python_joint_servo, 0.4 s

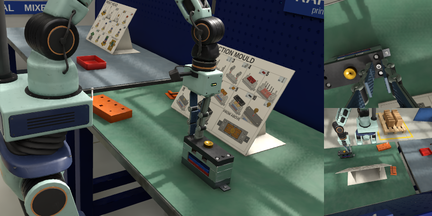R joints -9 33 -50 123 39 41 112, 363 -218 108, 0 0 -100, -1 100 0, 18. Torso joints 431. Base. Camera -236 -913 548, 52 76 -39, 84 -54 8
arm.servo_j([-0.150, 0.576, -0.869, 2.145, 0.683, 0.718, 1.954])
arm.gripper.move(0.018)
torso.move(0.431)
base.move(0.000, 0.000, 0.000)

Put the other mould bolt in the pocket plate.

arm.servo_j([-0.279, 0.451, -0.907, 2.218, 0.551, 0.707, 1.897])
arm.gripper.move(0.023)
